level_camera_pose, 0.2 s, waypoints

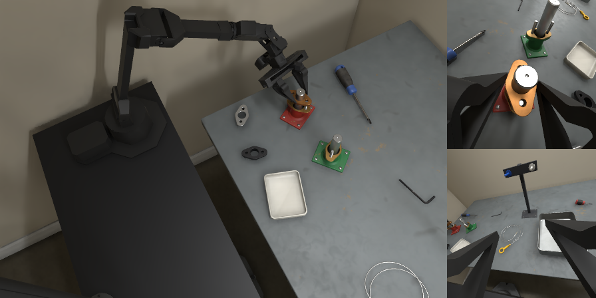R 214 768 -158, 69 42 59, 65 1 -76, 66. L 126 988 624, 46 69 -56, -77 -1 -64, 41. Camera 1086, -8 90 42, 100 9 0
R554692210569542559565501424066 L532747406546569444423499436041

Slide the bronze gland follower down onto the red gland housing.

L532748406547568444424499435037
